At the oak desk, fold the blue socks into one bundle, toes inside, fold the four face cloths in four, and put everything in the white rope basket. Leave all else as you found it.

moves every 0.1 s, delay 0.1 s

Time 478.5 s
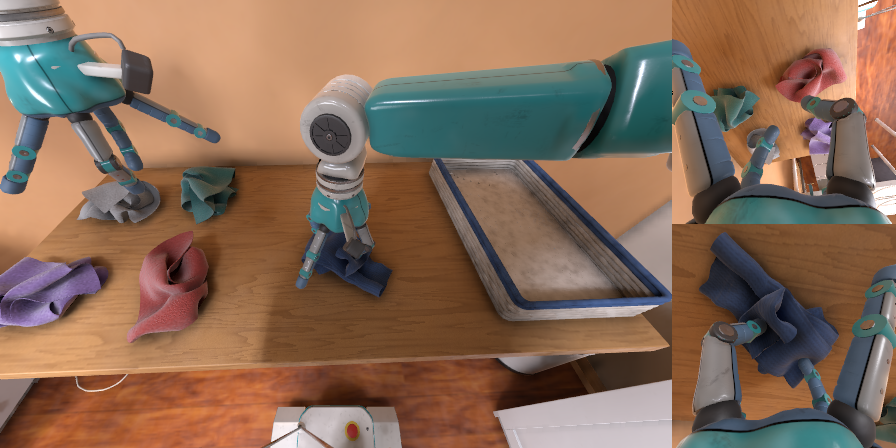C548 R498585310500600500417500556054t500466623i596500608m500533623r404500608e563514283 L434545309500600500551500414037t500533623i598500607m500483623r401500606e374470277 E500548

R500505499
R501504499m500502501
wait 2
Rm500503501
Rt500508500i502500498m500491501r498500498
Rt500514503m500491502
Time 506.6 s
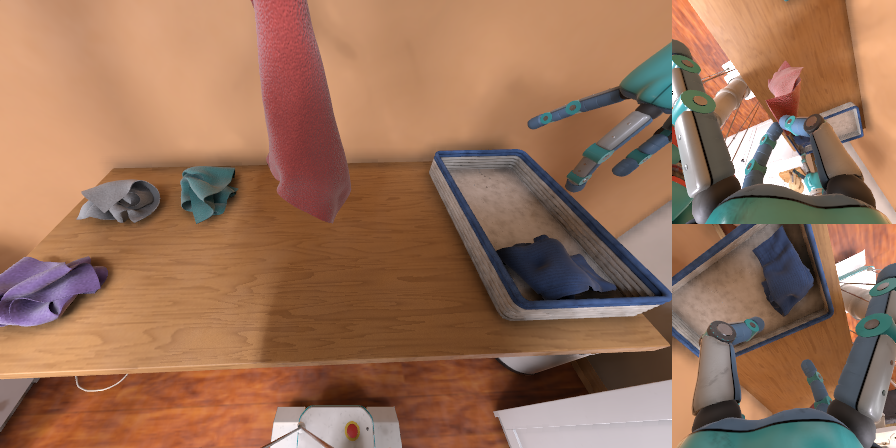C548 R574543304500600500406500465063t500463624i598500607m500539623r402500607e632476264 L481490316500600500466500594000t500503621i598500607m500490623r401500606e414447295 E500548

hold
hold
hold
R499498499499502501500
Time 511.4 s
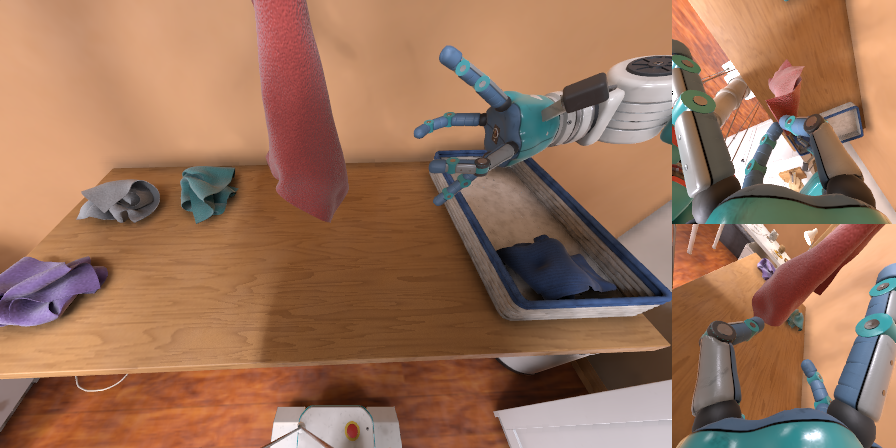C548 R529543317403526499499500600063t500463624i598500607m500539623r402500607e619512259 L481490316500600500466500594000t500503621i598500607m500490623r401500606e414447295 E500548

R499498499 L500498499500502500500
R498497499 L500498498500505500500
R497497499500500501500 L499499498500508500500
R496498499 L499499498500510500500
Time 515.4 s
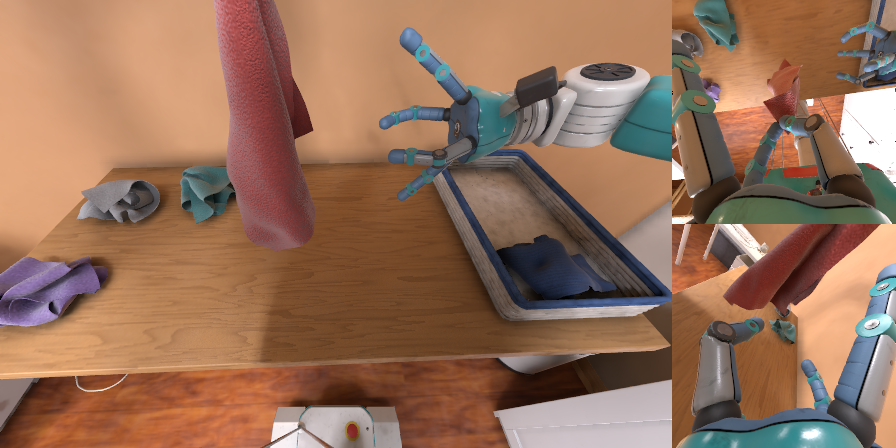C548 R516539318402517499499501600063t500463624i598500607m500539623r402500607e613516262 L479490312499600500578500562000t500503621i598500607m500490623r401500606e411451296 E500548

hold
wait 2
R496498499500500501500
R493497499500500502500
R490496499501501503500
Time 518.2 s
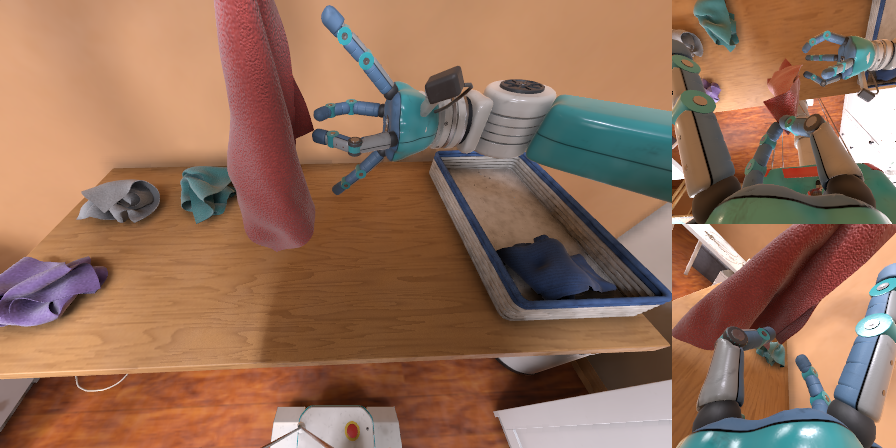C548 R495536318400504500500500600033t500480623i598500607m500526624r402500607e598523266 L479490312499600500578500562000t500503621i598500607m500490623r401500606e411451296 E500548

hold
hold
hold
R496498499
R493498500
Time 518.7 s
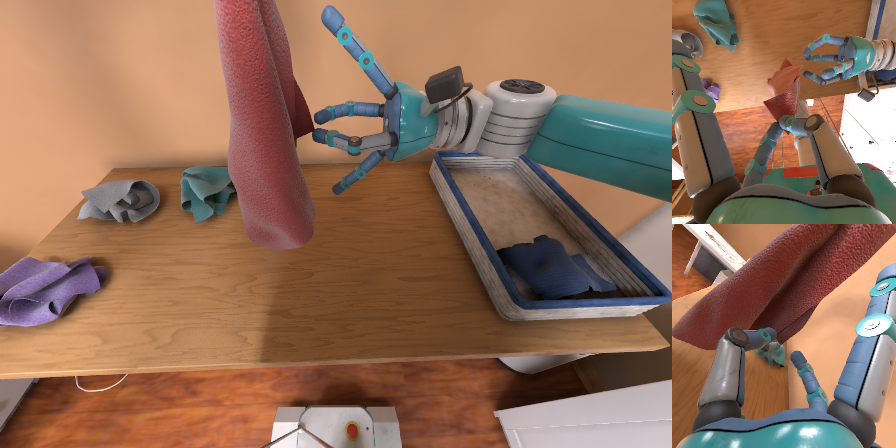C548 R495536318400504500500500600027t500480623i598500607m500520623r402500607e597524267 L479490312499600500578500562000t500503621i598500607m500490623r401500606e411451296 E500548

R492498500
R492498500
R491498500
R492498499
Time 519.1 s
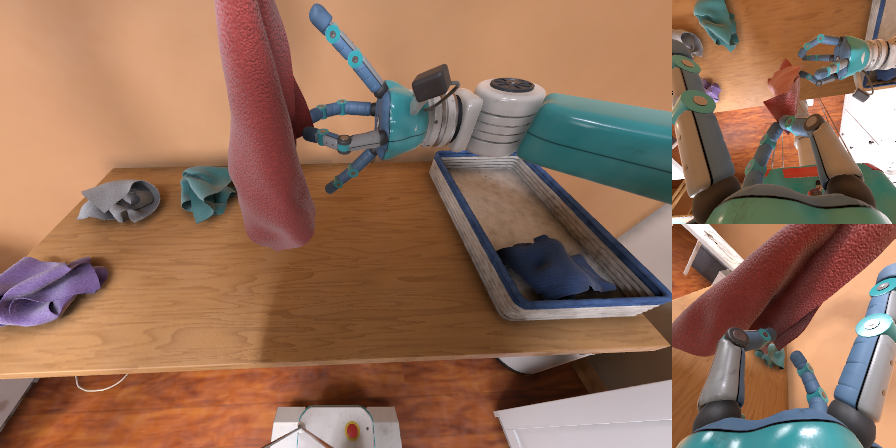C548 R492535318400504500500500600027t500480623i598500607m500520623r402500607e595524268 L479490312499600500578500562000t500503621i598500607m500490623r401500606e411451296 E500548

R496498499
hold
hold
Rt500507500m500491500
Rt500520496m500487497
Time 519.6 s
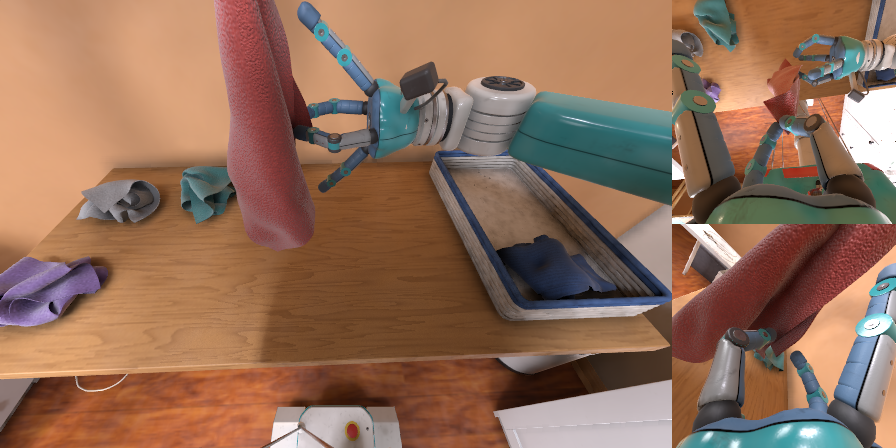C548 R490535319400504500500500600027t500480623i598500607m500520623r402500607e594524268 L479490312499600500578500562000t500503621i598500607m500490623r401500606e411451296 E500548

Rt500521495m500486496
Rt500516495m500485494
Rm500488495
hold
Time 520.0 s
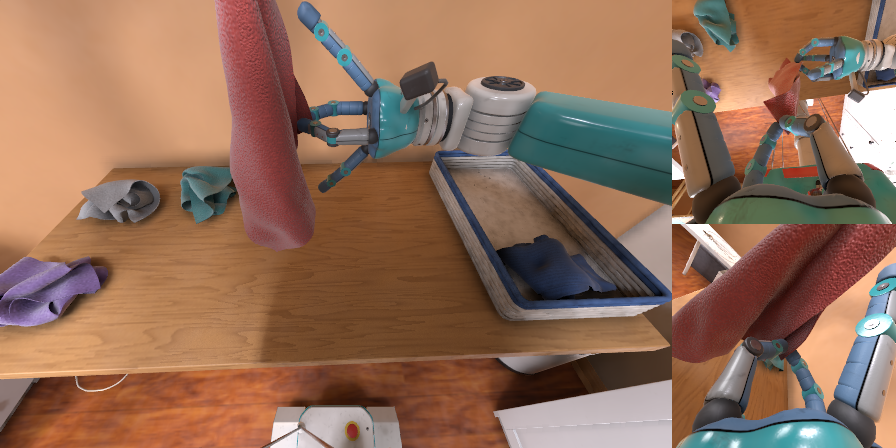C548 R490535319400504500500500600000t500497620i598500607m500509621r402500607e594524268 L479490312499600500578500562000t500503621i598500607m500490623r401500606e411451296 E500548

hold
hold
hold
hold
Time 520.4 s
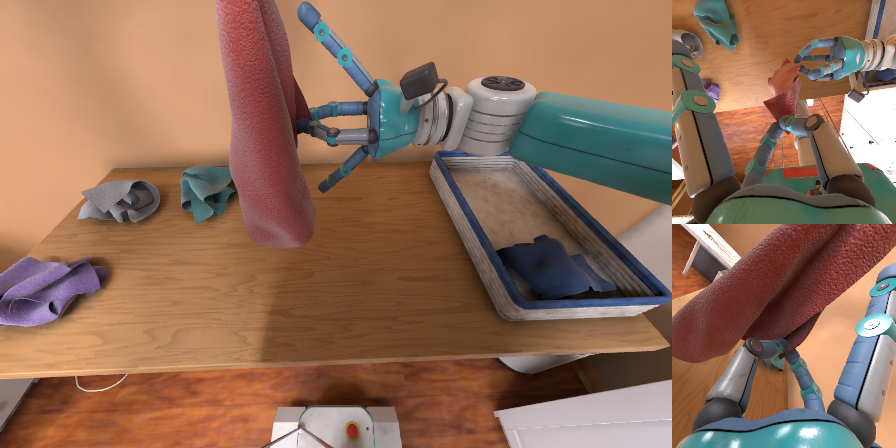C548 R490535319400504500500500600000t500497621i598500607m500507621r402500607e594524268 L479490312499600500578500562000t500503621i598500607m500490623r401500606e411451296 E500548

hold
hold
hold
hold
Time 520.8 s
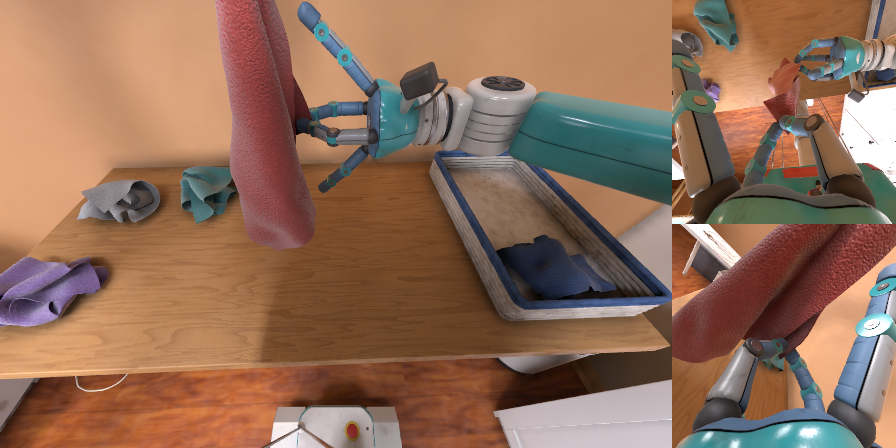C548 R490535319400504500500500600000t500497621i598500607m500507621r402500607e594524268 L479490312499600500578500562000t500503621i598500607m500490623r401500606e411451296 E500548

hold
hold
hold
hold
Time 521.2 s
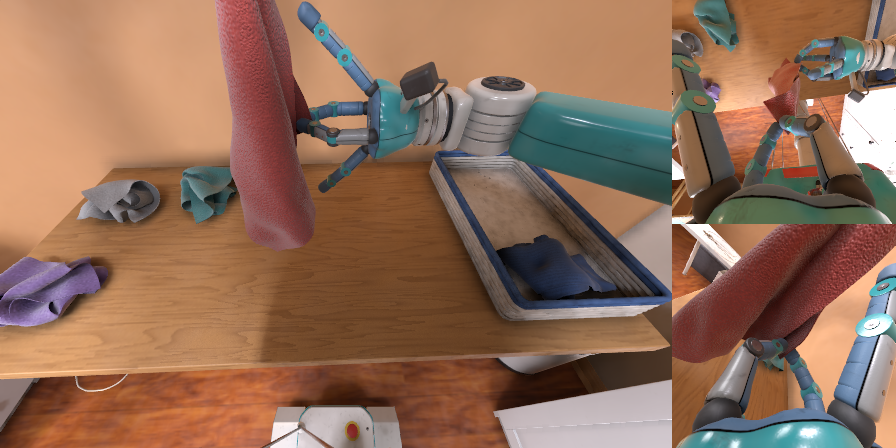C548 R490535319400504500500500600000t500497621i598500607m500507621r402500607e594524268 L479490312499600500578500562000t500503621i598500607m500490623r401500606e411451296 E500548

hold
R502498499501500498500
R504497499501500496500
R507495499500500493500 L499499499
R509494498500500491500 L499500499500499499500
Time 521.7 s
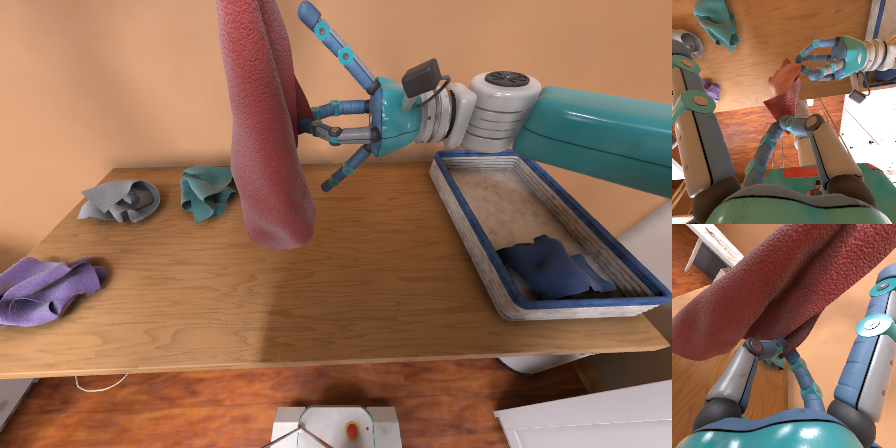C548 R490535319400507500500499600000t500497621i598500607m500507621r402500607e596522269 L479490312499600500578500562000t500503621i598500607m500490623r401500606e411451296 E500548

R512494498500500490500 L499501499
R513493498500500489500 L498501499
R513492498500500488500 L498502499500499500500
R512493498500500488500e516464515 L499503499
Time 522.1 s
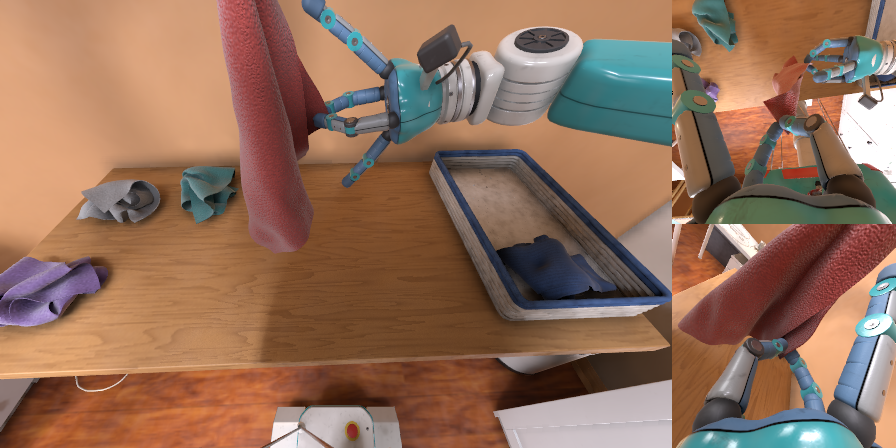C548 R496533318403524500500500600000t500497621i598500607m500507621r402500607e605509275 L478491312500600500578500563000t500503621i598500607m500490623r401500606e410452296 E500548

R512493498500500488500 L499503499
R512492498500500488500 L498503499500499500500
R512492497501500488500 L498503499
R512492496501500487500 L499504499500499500500
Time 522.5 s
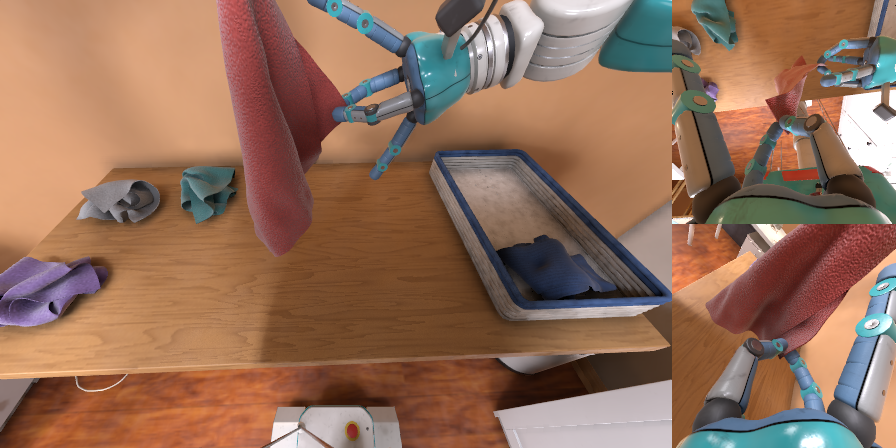C548 R501531318408539500500500600000t500497621i598500607m500507621r402500607e610497279 L478493312500600500577500564000t500503621i598500607m500490623r401500606e409453295 E500548

R513492497500500487500 L499505499500499500500
R513492497500500488500 L499506499500499500500
R513492497500500488500 L499507499500498500500
R513492497500500488500 L499507498
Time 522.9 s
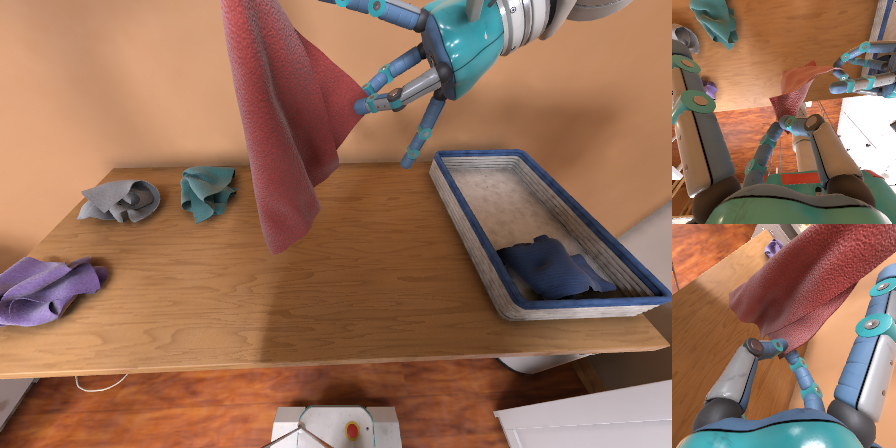C548 R507529317417556501500499600000t500497621i598500607m500507621r402500607e613481283 L477496312500600500576500565000t500503621i598500607m500490623r401500606e409455296 E500548

R512492496500500488500 L498508498500499500500
R511492496500500488500 L498509499500498500500
R511491496500500487500 L499510499
R510491497500500487500 L499510499500499500500
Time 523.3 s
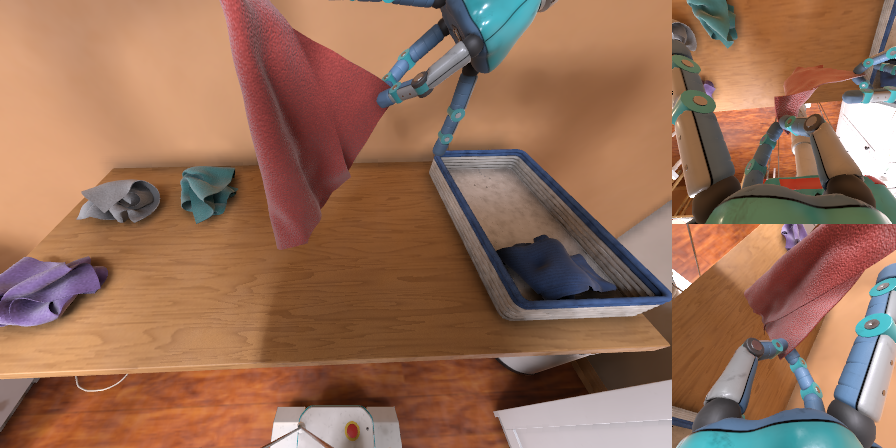C548 R513526316430571501500499600000t500497621i598500607m500507622r402500607e613465285 L477500312500600500574500567000t500503621i598500607m500490623r401500606e407458296 E500548

R508492496500500488500e494475503 L499510499500499500500
R506492496500500488500e491476504 L499509499
R505492497500500488500 L499509499500499499500
R504492496500500488500 L499510498500498499500
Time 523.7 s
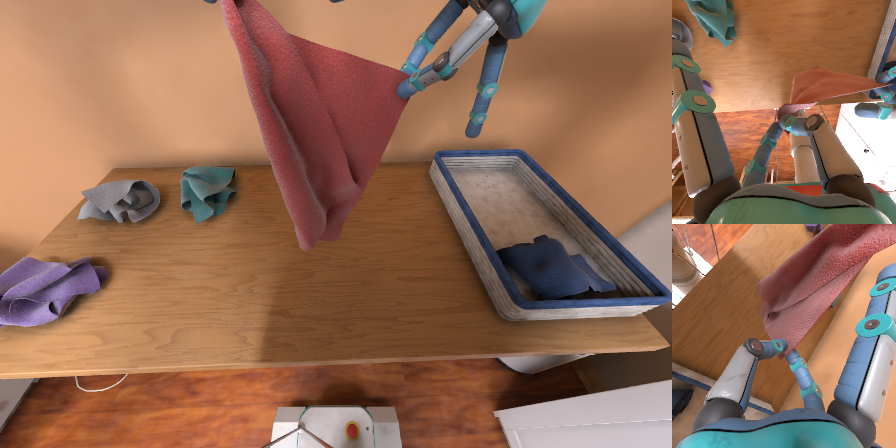C548 R517523315443582501500499600000t500497621i598500607m500507622r402500607e610457286 L476505312500600500573500568000t500503621i598500607m500490623r401500606e407460296 E500548

R504492496500500488500 L499511499
R504492496500500488500 L499510499
R504493497500500488500 L499510498500499500500
R503493497500500487500 L499511498
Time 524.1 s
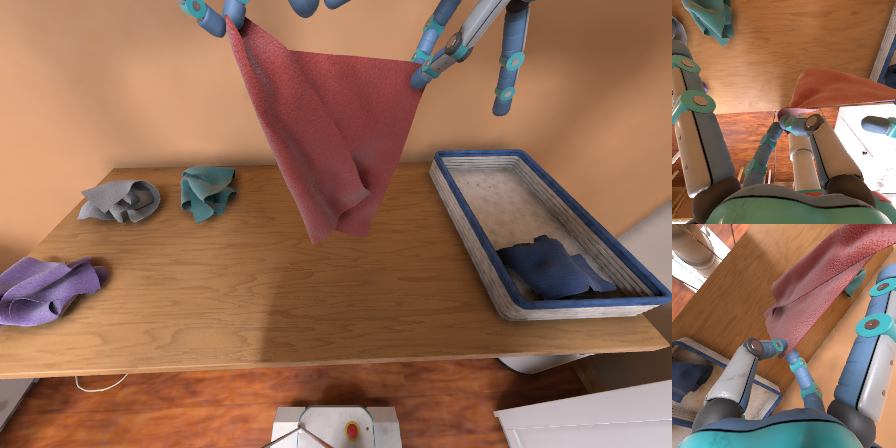C548 R519521314458591501500499600000t500497621i598500607m500507622r402500607e605450287 L476510312501600500572500569000t500503621i598500607m500490623r401500606e406463295 E500548

R502493497500500489500 L498510499
R500493497500500491500 L499508499500499500500
R501495497500500493500 L499506499
R501496497500500494500 L500504499
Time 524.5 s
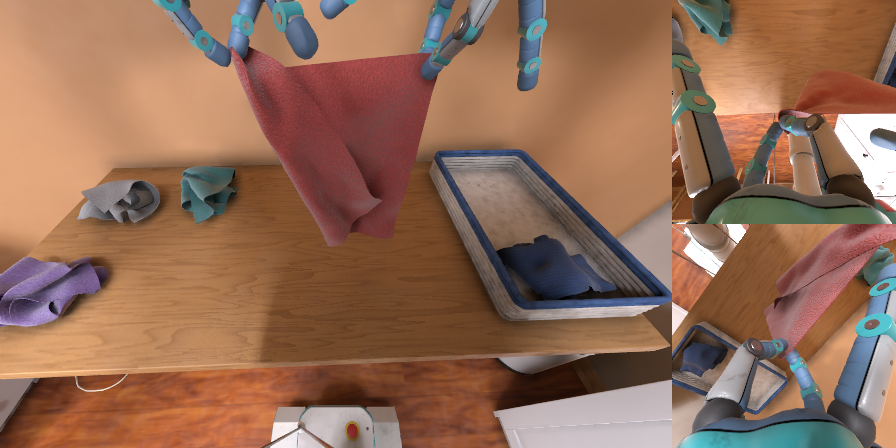C548 R520518313474597501500499600000t500497621i598500607m500507622r402500607e599444289 L475515312501600499571500570000t500503621i598500607m500490623r401500606e405465295 E500548

L500502500
L500500499
hold
hold
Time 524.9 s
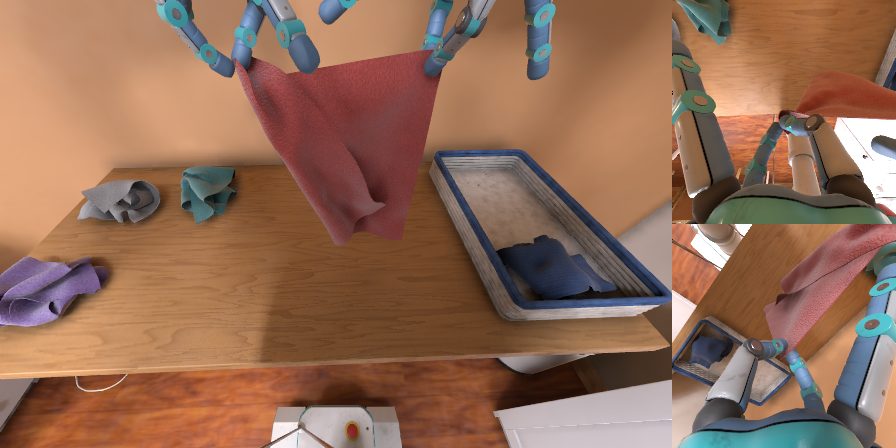C548 R521518312479598500500500600000t500497621i598500607m500507622r402500607e597443290 L475516312501600500571500571000t500503621i598500607m500490623r401500606e405466295 E500548

hold
hold
hold
hold
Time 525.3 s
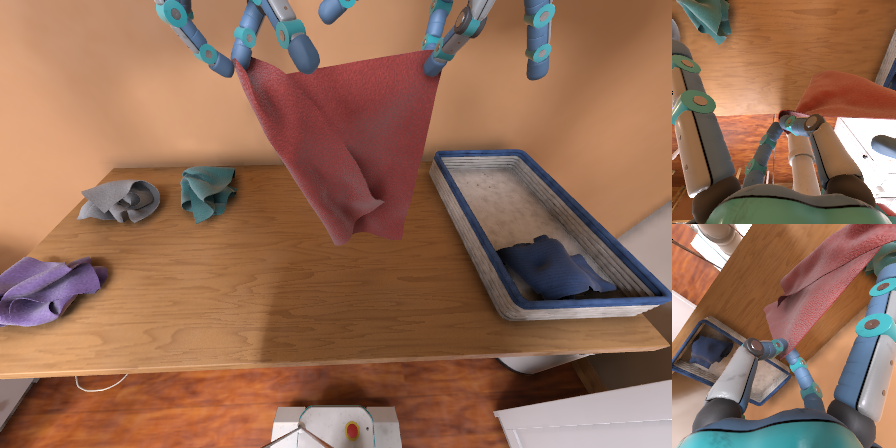C548 R521518312479598500500500600000t500497621i598500607m500507622r402500607e597443290 L475516312501600500571500571000t500503621i598500607m500490623r401500606e405466295 E500548

hold
hold
hold
hold
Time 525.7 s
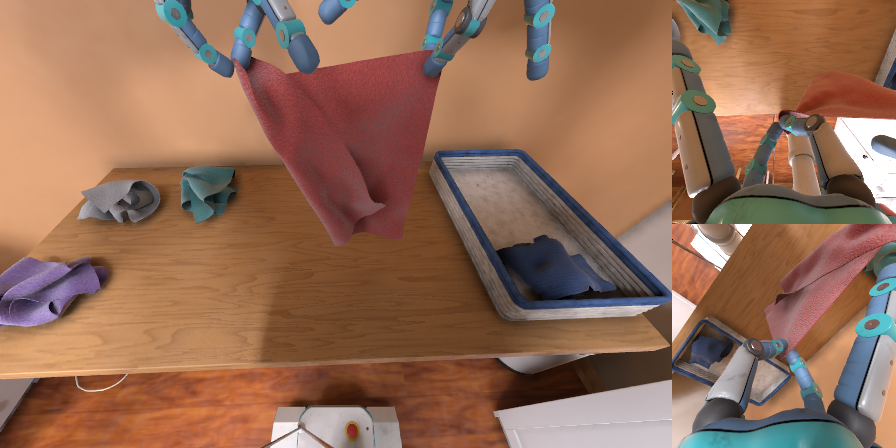C548 R521518312479598500500500600000t500497621i598500607m500507622r402500607e597443290 L475516312501600500571500571000t500503621i598500607m500490623r401500606e405466295 E500548

hold
hold
hold
hold
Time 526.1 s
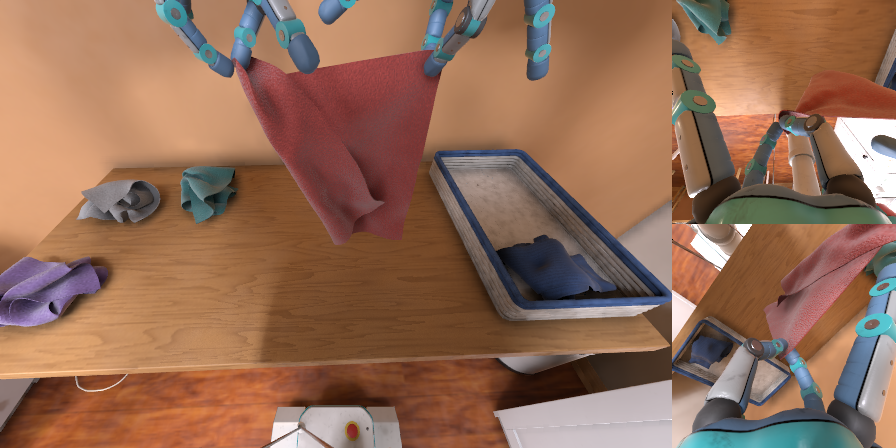C548 R521518312479598500500500600000t500497621i598500607m500507622r402500607e597443290 L475516312501600500571500571000t500503621i598500607m500490623r401500606e405466295 E500548

hold
hold
L500498499501502500500
L499498499501505500500
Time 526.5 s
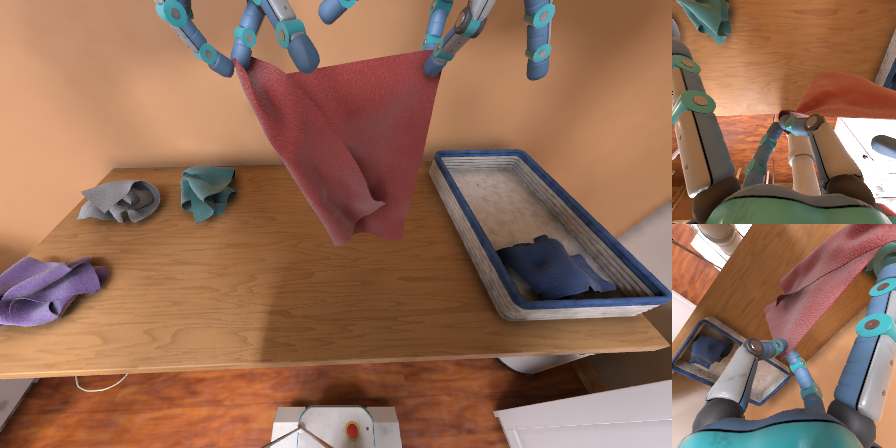C548 R521518312479598500500500600000t500497621i598500607m500507622r402500607e597443290 L475516312501600500571500570000t500503621i598500607m500490623r401500606e405466295 E500548

L499499499500508500500
L499499499500511500500
L500499499500513500500
L500498499500514500500
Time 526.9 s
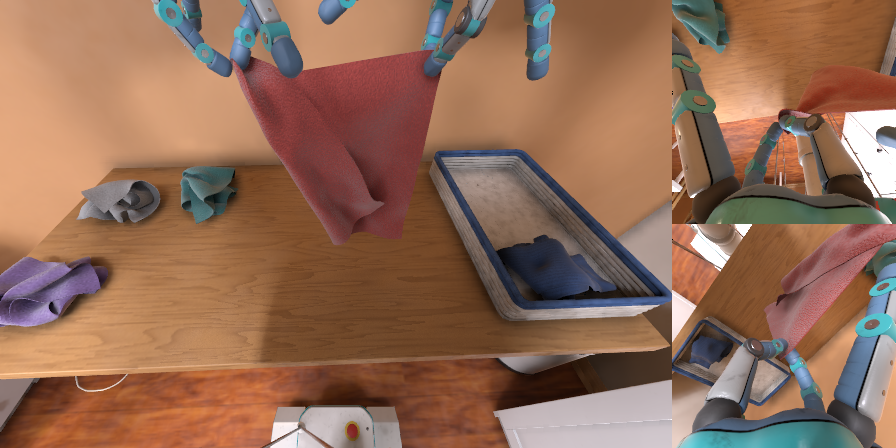C548 R521518312479598500500500600000t500497621i598500607m500507622r402500607e597443290 L475516312501600500582499558000t500503621i598500607m500490623r401500606e405466295 E500548

L499499499500515500500
L499499499501515500500
L499499499501514500500
L499498498500515500500
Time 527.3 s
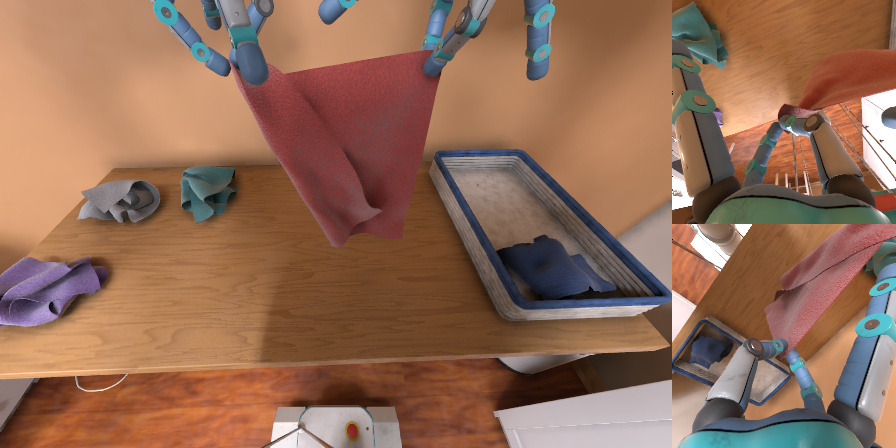C548 R521518312479598500500500600000t500497621i598500607m500507622r402500607e597443290 L475516312501600500591499541000t500503621i598500607m500490623r401500606e405466295 E500548

L499498498500515500500
L499499499500515500500
L500499499500515500500
L500499499500514500500
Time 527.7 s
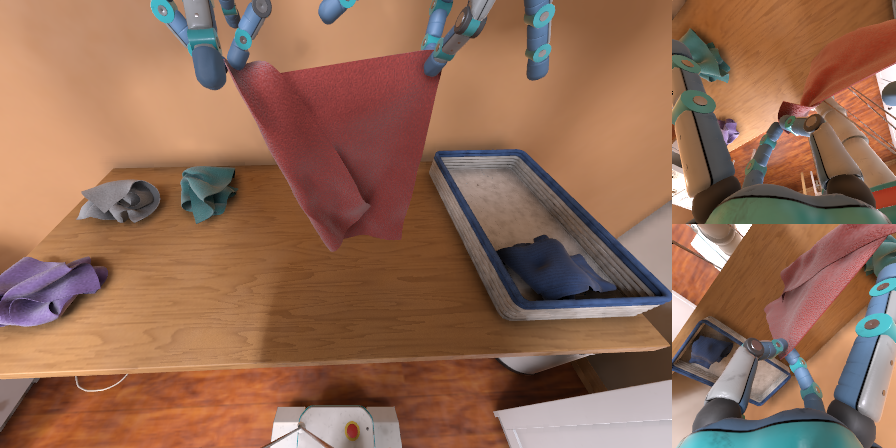C548 R521518312479598500500500600000t500497621i598500607m500507622r402500607e597443290 L474516312501600500598499519000t500503621i598500607m500489623r401500606e404466295 E500548

L499498499501514500500
L499498499501515500500
L499499499500515500500
L499499499500515500500
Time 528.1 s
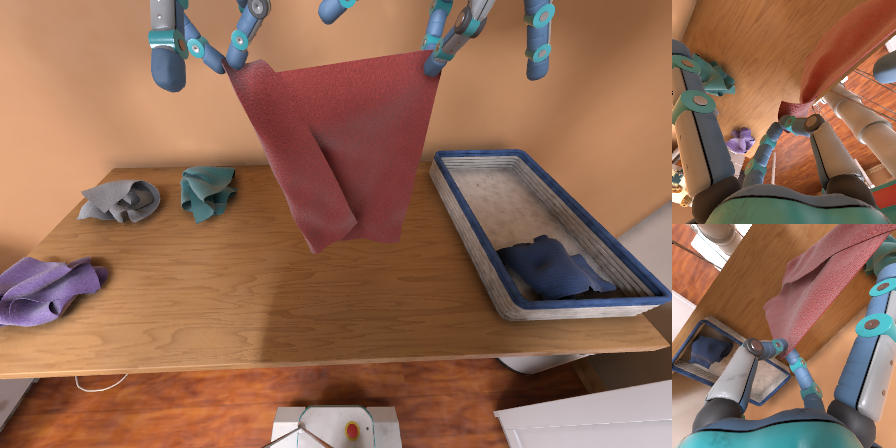C548 R521518312479598500500500600000t500497621i598500607m500507622r402500607e597443290 L474516312501600500600499497000t500503621i598500607m500490623r401500606e404466295 E500548

L499499499500515500500
L499498499500515500500
L499498498501515500500
L499499499501514500500
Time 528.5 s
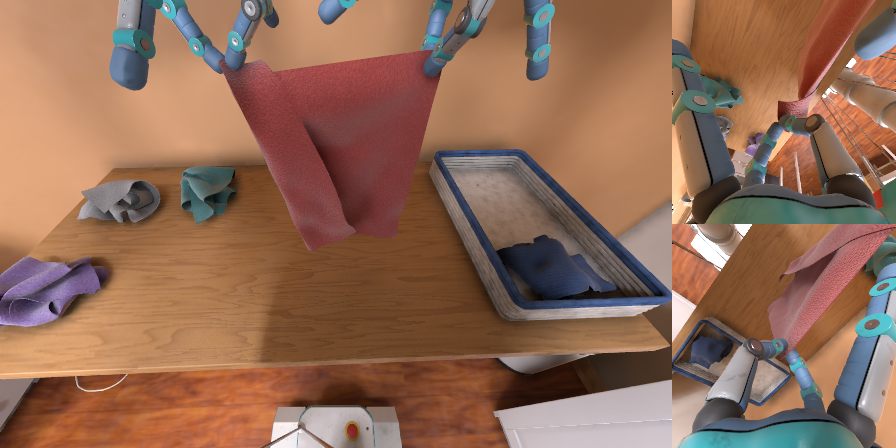C548 R521518312479598500500500600000t500497621i598500607m500507622r402500607e597443290 L474516312501600500597499474000t500503621i598500607m500489623r401500606e404466295 E500548

L499499499500515500500
L499499499500515501500
L499499499500513501500
L500499499500511500500
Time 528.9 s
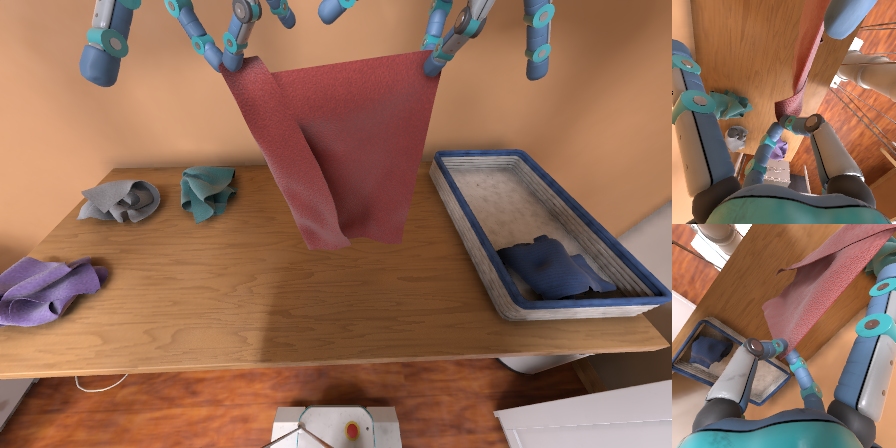C548 R521518312479598500500500600000t500497621i598500607m500507622r402500607e597443290 L474516312500600500588500453000t500503621i598500607m500490623r401500606e404466295 E500548

L500498498500509500500
L499498499500506500500
L500498499501503500500
L500499499
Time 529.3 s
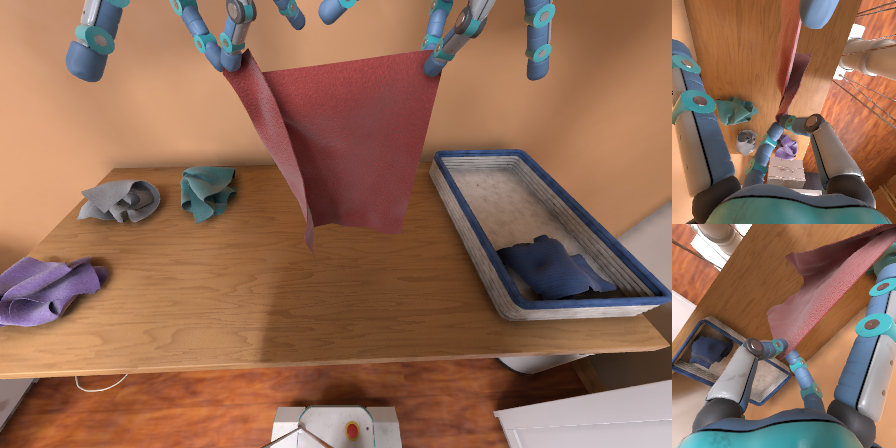C548 R521518312479598500500500600000t500497621i598500607m500507622r402500607e597443290 L473516312500600500582500443000t500503621i598500607m500490623r401500606e404466295 E500548

hold
hold
hold
hold
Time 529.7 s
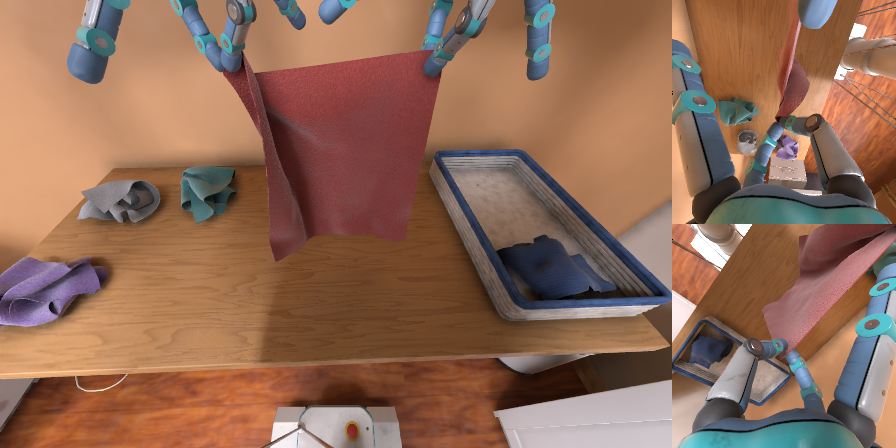C548 R521518312479598500500500600000t500497621i598500607m500507622r402500607e597443290 L473516312500600500582500443000t500503621i598500607m500490623r401500606e404466295 E500548

hold
hold
hold
hold
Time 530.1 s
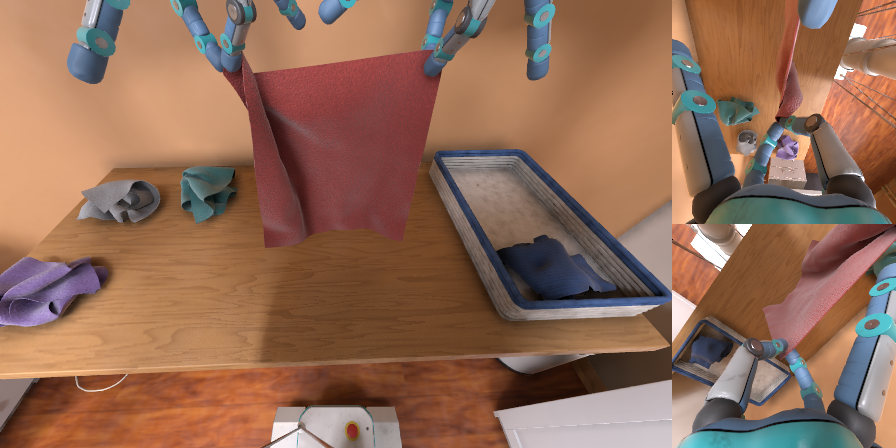C548 R521518312479598500500500600000t500497621i598500607m500507622r402500607e597443290 L473516312500600500582500443000t500503621i598500607m500490623r401500606e404466295 E500548

hold
hold
hold
hold
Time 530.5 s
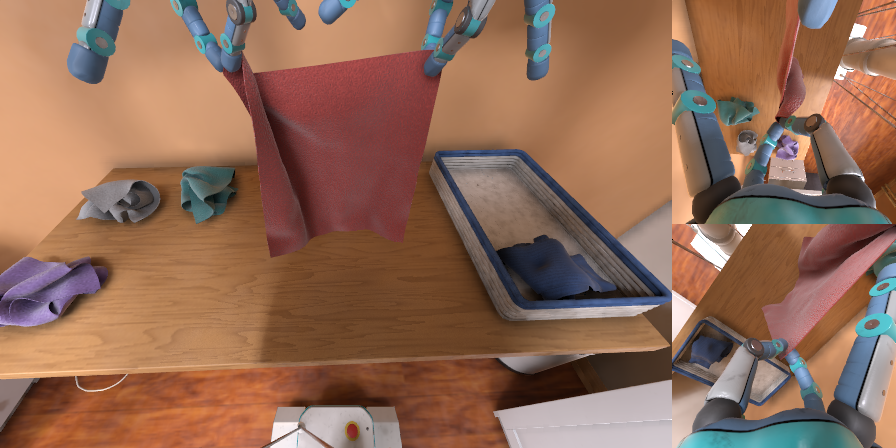C548 R521518312479598500500500600000t500497621i598500607m500507622r402500607e597443290 L473516312500600500582500443000t500503621i598500607m500490623r401500606e404466295 E500548

hold
hold
hold
hold
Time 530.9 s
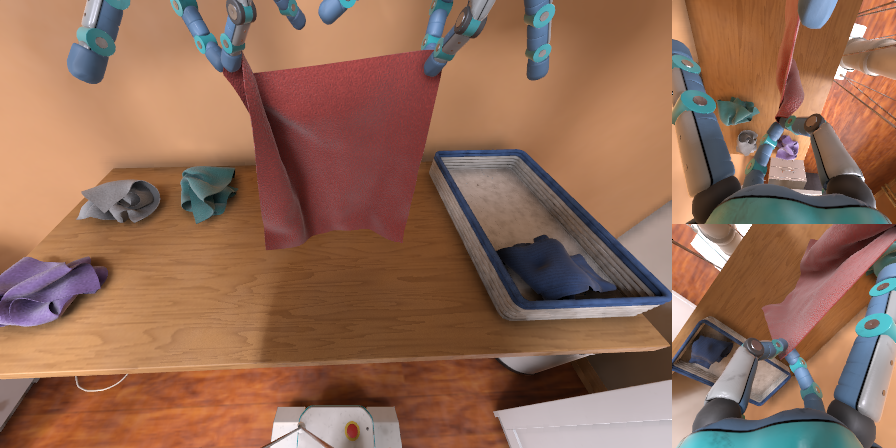C548 R521518312479598500500500600000t500497621i598500607m500507622r402500607e597443290 L473516312500600500582500443000t500503621i598500607m500490623r401500606e404466295 E500548

hold
hold
hold
hold
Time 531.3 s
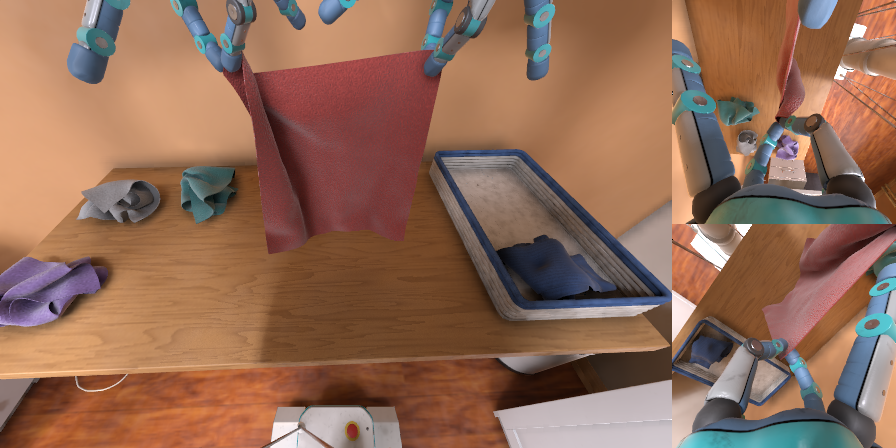C548 R521518312479598500500500600000t500497621i598500607m500507622r402500607e597443290 L473516312500600500582500443000t500503621i598500607m500490623r401500606e404466295 E500548

hold
hold
hold
hold
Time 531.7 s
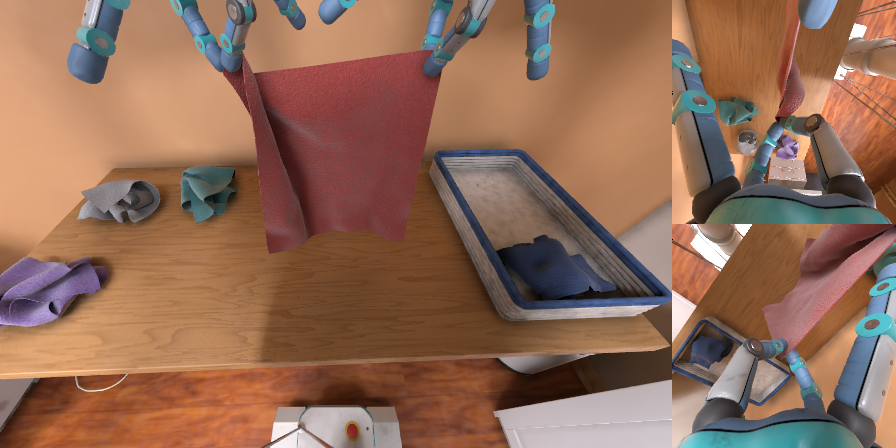C548 R521518312479598500500500600000t500497621i598500607m500507622r402500607e597443290 L473516312500600500582500443000t500503621i598500607m500490623r401500606e404466295 E500548

hold
hold
hold
hold
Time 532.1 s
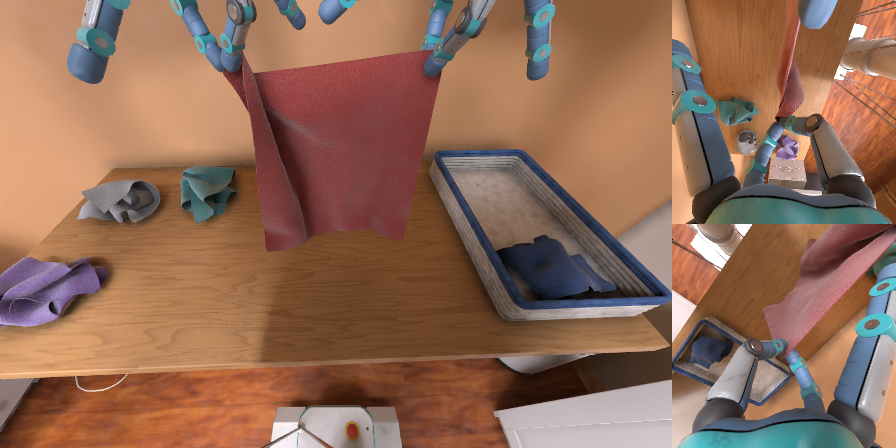C548 R521518312479598500500500600000t500497621i598500607m500507622r402500607e597443290 L473516312500600500582500443000t500503621i598500607m500490623r401500606e404466295 E500548

hold
hold
hold
hold
R498495499 L499498499500501498500
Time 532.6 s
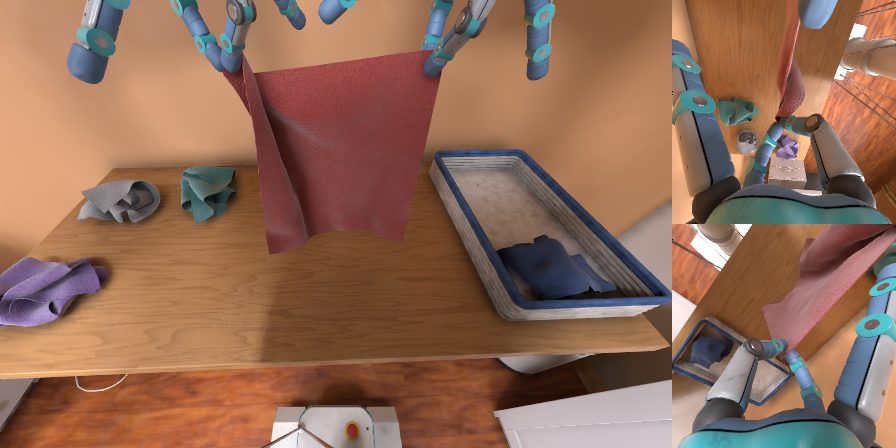C548 R521518312479598500500500600000t500497621i598500607m500507622r402500607e597443290 L473516312500600500582500443000t500503621i598500607m500490623r401500606e404466295 E500548

R497490499 L499498499500502497500
R496485499500500499500 L498499499500502496500
R495483499e494489499 L498500499500502495500
R494481499500500499500 L498500499500503494500
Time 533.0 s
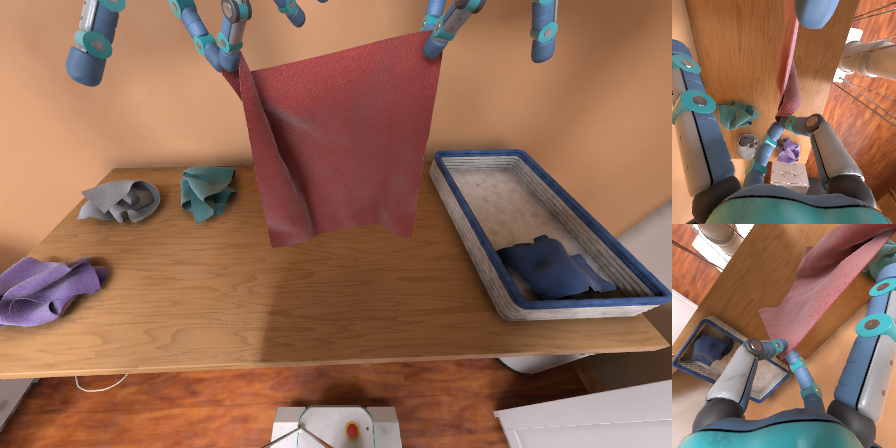C548 R519513312480598500500500600000t500497621i598500607m500507622r402500607e596441289 L473516312505600500581496441000t500503621i598500607m500490623r401500606e401467294 E500548

R494479500500500498500 L498500499500503493500
R494480499 L498501499500503493500
R494482499500500499500 L499501499501504493500
R494483499 L500502499502506490500
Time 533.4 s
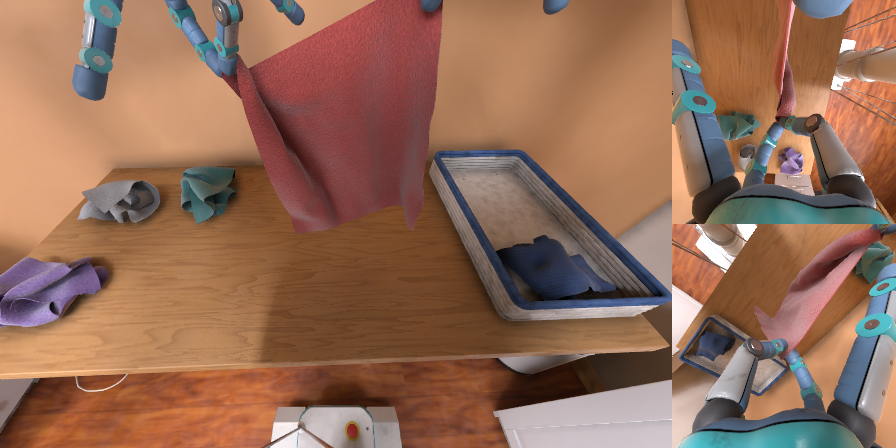C548 R517506312482598500500500600000t500497621i598500607m500507622r402500607e593437289 L472518312515599500577488437000t500503621i598500607m500490623r401500606e396470292 E500548

R494484499 L501504499503507487500
R494486498 L501506499503507486500
R494486499 L503508499503507486500
R495486499 L504509499503508486500e484514488
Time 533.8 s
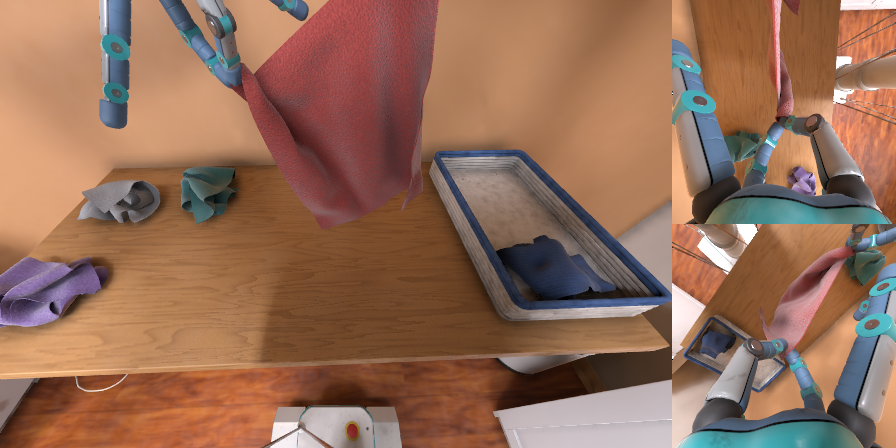C548 R514500312482598500500500600000t500497621i598500607m500507622r402500607e591434289 L473520312534594501567477429000t500503621i598500607m500490623r401500606e389475288 E500548

R495488499 L505511499504508486500e487517488
R495490499 L506511499503507488500
R496492499 L506510499503505489500
R497494499 L505508499502504491500
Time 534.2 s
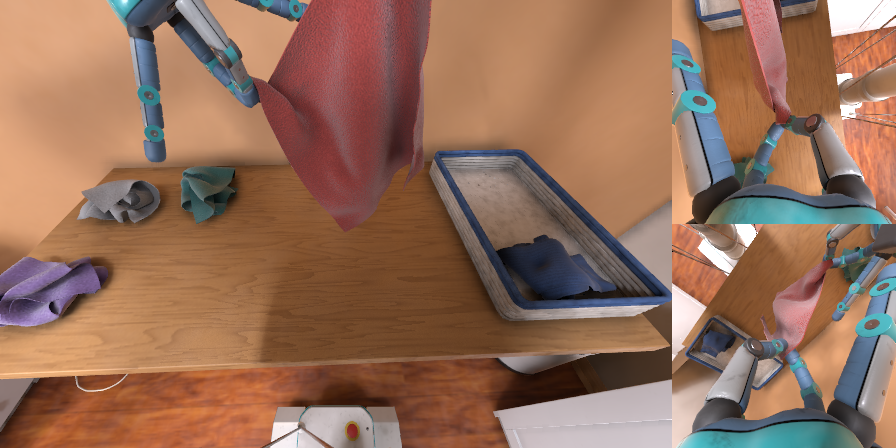C548 R512495313482598500500500600000t500497621i598500607m500507622r402500607e589432288 L476525312551586500553469421000t500503621i598500607m500491623r401500606e384482283 E500548

R498495498 L503506499501503494500
L502503499501502497500
hold
L500498499
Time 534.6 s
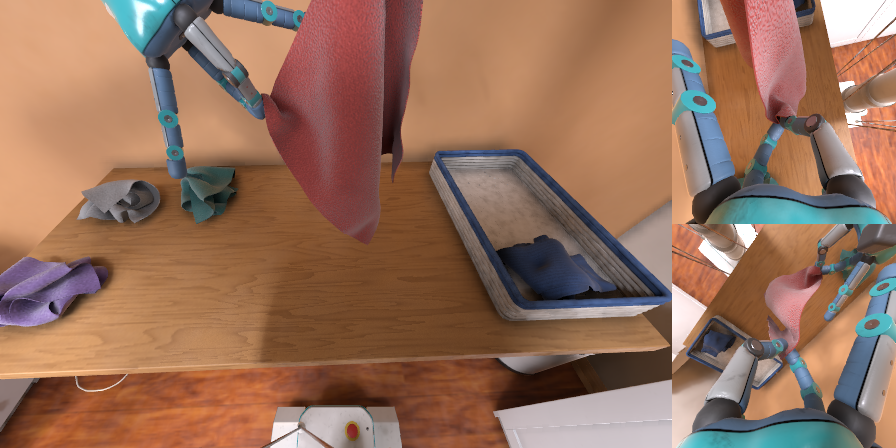C548 R511494312482598500500500600000t500497621i598500607m500507622r402500607e588431288 L478528312558582500547467418000t500503621i598500607m500491623r401500606e382487280 E500548

hold
hold
hold
L500499499
